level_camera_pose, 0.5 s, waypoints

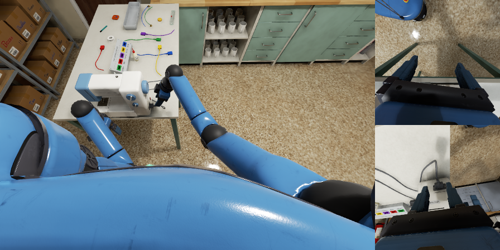R -161 674 455, -47 88 -1, 2 0 -100, 43. L -415 726 296, 0 100 0, -99 0 14, 94. Camera 1598, 0 91 41, 100 0 0
R460669364453588499502500400043 L396681324500600500401500514094

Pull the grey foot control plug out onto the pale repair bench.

R450678363453588499502500400043
